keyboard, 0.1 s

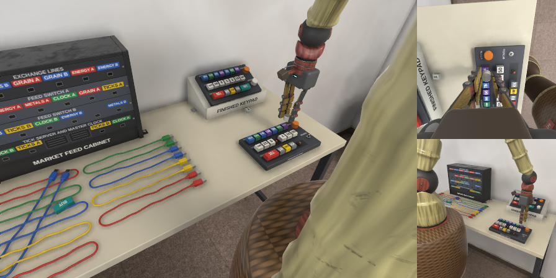R 296 480 706, -2 100 0, 51 1 -86, 24. Base. Camera 570, 2 65 76, 100 -3 0

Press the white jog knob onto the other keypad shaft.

> d19 f1 s10 x8
